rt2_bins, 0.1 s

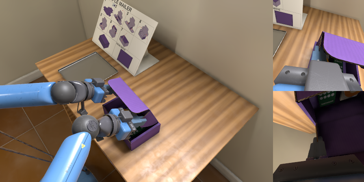R 454 -114 158, 83 -12 -55, 17 98 3, 1. L 468 70 158, 83 -1 -55, 2 -100 4, 2. Base. Camera 203 -388 774, 41 49 -77, 76 -64 0

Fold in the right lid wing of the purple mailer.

0 125 128 124 126 117 128 255 125 128 124 129 117 128 252 128 128 128
